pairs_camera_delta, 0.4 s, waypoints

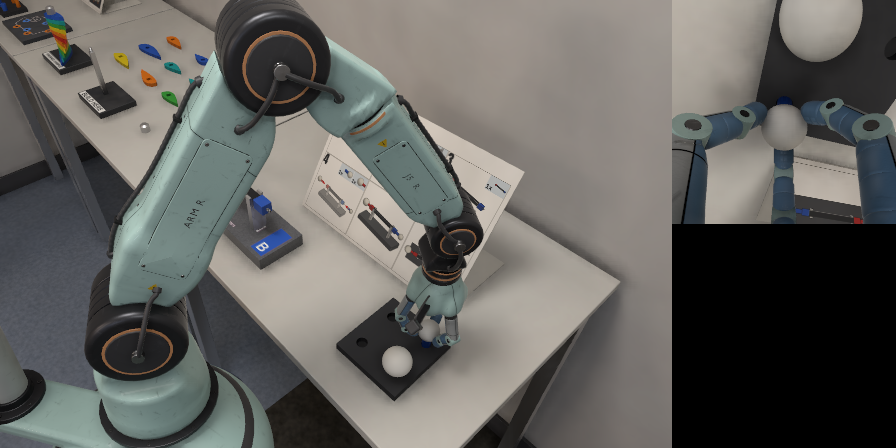R 159 179 903, 0 72 70, -48 -61 63, 32, tips 0 -24 146, 21 12 146, -21 12 146. Base. Camera 820, 0 -72 -70

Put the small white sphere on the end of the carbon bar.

position x=-27 y=-30 z=-12 rotation rx=+1.2 ry=+0.4 rz=+11.0 grip=-15 thumb thumb_x=+0 thumb_y=+12 thumb_z=-5 index index_x=-16 index_y=-9 index_z=-7 middle middle_x=+16 middle_y=-9 middle_z=-8 | base forward=+0 left=+0 turn_left=+0.0
